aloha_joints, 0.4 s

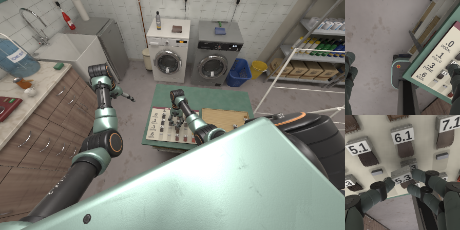R joints 19 0 67 10 -107 131, 431 -197 68, -37 17 -91, -63 -77 10, 19, tips 0 -19 145, 12 20 147, -12 14 146. L joints 44 -17 60 -13 -105 99, 615 92 251, 0 0 -100, 0 -100 0, 126, tips 0 75 145, 12 -74 147, -12 -74 147. Torso joints 945. Base. Head -24 60. Camera 116 -28 829, 45 -20 -87, -41 -91 0
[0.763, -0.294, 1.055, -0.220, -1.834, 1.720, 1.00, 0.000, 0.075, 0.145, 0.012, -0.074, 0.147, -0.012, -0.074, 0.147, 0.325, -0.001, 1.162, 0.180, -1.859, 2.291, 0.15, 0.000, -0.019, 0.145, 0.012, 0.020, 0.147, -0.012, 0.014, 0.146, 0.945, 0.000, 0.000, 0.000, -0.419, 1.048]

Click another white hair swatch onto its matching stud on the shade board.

[0.763, -0.295, 1.056, -0.220, -1.835, 1.721, 1.00, 0.000, 0.075, 0.145, 0.012, -0.074, 0.147, -0.012, -0.074, 0.147, 0.346, -0.061, 1.104, 0.203, -1.780, 2.496, 0.03, 0.000, -0.016, 0.144, 0.012, 0.014, 0.145, -0.012, 0.014, 0.146, 0.945, 0.000, 0.000, 0.000, -0.419, 1.048]
